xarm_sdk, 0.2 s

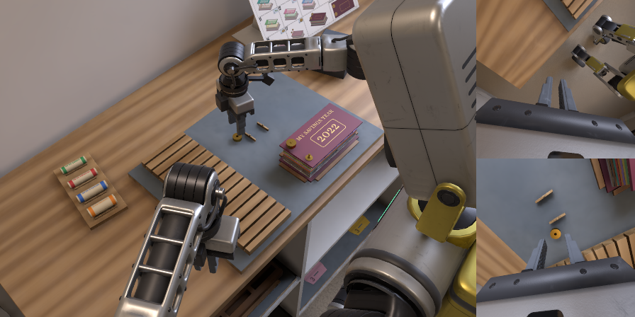R 574 -186 75, 0 1 -100, -91 42 1, 36. L 313 217 250, 0 0 -100, -91 -42 0, 14. Base. Camera 23 454 956, 42 -48 -77, -79 -61 -5
right.set_servo_cartesian([573.5, -186.4, 75.3, 179.7, 0.3, -114.7])
right.set_gripper_position(282)
left.set_servo_cartesian([312.9, 217.3, 249.7, -179.7, 0.1, -64.9])
left.set_gripper_position(109)
base.move(0.0, 0.0, 0.0)

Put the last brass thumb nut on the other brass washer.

right.set_servo_cartesian([573.5, -186.5, 57.1, 180.2, 0.1, -108.7])
left.set_servo_cartesian([313.0, 217.5, 249.7, -179.7, 0.1, -64.9])
